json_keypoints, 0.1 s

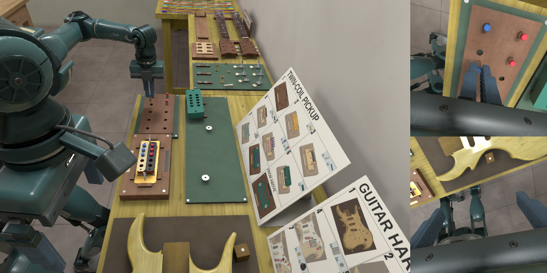R 364 -220 1163, 0 0 -100, 0 -100 0, 110. L 292 408 924, -1 -1 -100, 99 13 -1, 7. Base. Camera 525 -386 1471, -2 73 -68, 100 7 5
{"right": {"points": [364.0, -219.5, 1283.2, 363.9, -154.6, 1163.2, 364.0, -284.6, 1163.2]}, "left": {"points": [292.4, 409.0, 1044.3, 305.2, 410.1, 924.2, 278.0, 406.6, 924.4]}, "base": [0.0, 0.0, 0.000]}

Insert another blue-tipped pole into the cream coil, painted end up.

{"right": {"points": [364.5, -219.9, 1283.0, 364.4, -154.9, 1163.0, 364.4, -284.9, 1163.0]}, "left": {"points": [299.1, 365.9, 1069.3, 308.1, 366.7, 949.2, 288.0, 364.2, 949.4]}, "base": [-0.1, 0.1, 0.000]}
